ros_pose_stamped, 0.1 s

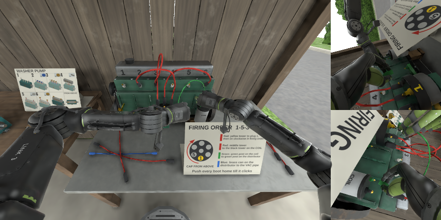R 607 -206 310, 89 -15 -43, 20 98 9, 7, tips 15 35 124, 24 57 125, 6 58 125, -10 43 56, -22 42 51. L 496 -61 319, 87 0 -50, 0 100 0, 8, tips 17 -33 124, 24 -57 126, 7 -56 125, -10 -43 56, -22 -42 51. Base. Head 0 41. Camera 107 -1 673, 75 0 -66, 0 -100 0
right_pose: {position: {x: 0.6066, y: -0.2062, z: 0.3100}, orientation: {x: 0.110, y: 0.838, z: -0.018, w: 0.534}}
right_gripper: {position: 0.0074}
right_thumb: {thumb_x: 0.0152, thumb_y: 0.0353, thumb_z: 0.1238}
right_index: {index_x: 0.0237, index_y: 0.0570, index_z: 0.1251}
right_middle: {middle_x: 0.0059, middle_y: 0.0584, middle_z: 0.1246}
right_ring: {ring_x: -0.0102, ring_y: 0.0427, ring_z: 0.0557}
right_little: {little_x: -0.0219, little_y: 0.0416, little_z: 0.0506}
left_pose: {position: {x: 0.4962, y: -0.0611, z: 0.3187}, orientation: {x: -0.003, y: 0.865, z: 0.000, w: 0.502}}
left_gripper: {position: 0.0082}
left_thumb: {thumb_x: 0.0167, thumb_y: -0.0335, thumb_z: 0.1245}
left_index: {index_x: 0.0239, index_y: -0.0574, index_z: 0.1257}
left_middle: {middle_x: 0.0073, middle_y: -0.0559, middle_z: 0.1251}
left_ring: {ring_x: -0.0099, ring_y: -0.0430, ring_z: 0.0560}
left_little: {little_x: -0.0222, little_y: -0.0419, little_z: 0.0505}
base: {forward: 0.0000, left: 0.0000, turn_left: 0.000}
head: {pan: 0.000, tilt: 0.720}

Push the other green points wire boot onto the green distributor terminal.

right_pose: {position: {x: 0.6061, y: -0.2063, z: 0.3076}, orientation: {x: 0.104, y: 0.839, z: -0.024, w: 0.533}}
right_gripper: {position: 0.0000}
right_thumb: {thumb_x: 0.0165, thumb_y: 0.0554, thumb_z: 0.1158}
right_index: {index_x: 0.0218, index_y: 0.0473, index_z: 0.1213}
right_middle: {middle_x: 0.0051, middle_y: 0.0460, middle_z: 0.1181}
right_ring: {ring_x: -0.0103, ring_y: 0.0430, ring_z: 0.0553}
right_little: {little_x: -0.0215, little_y: 0.0416, little_z: 0.0506}
left_pose: {position: {x: 0.4963, y: -0.0611, z: 0.3189}, orientation: {x: -0.003, y: 0.865, z: 0.000, w: 0.502}}
left_gripper: {position: 0.0000}
left_thumb: {thumb_x: 0.0196, thumb_y: -0.0563, thumb_z: 0.1162}
left_index: {index_x: 0.0215, index_y: -0.0459, index_z: 0.1215}
left_middle: {middle_x: 0.0058, middle_y: -0.0453, middle_z: 0.1196}
left_ring: {ring_x: -0.0101, ring_y: -0.0424, ring_z: 0.0567}
left_little: {little_x: -0.0220, little_y: -0.0419, little_z: 0.0504}
base: {forward: 0.0000, left: 0.0001, turn_left: 0.000}
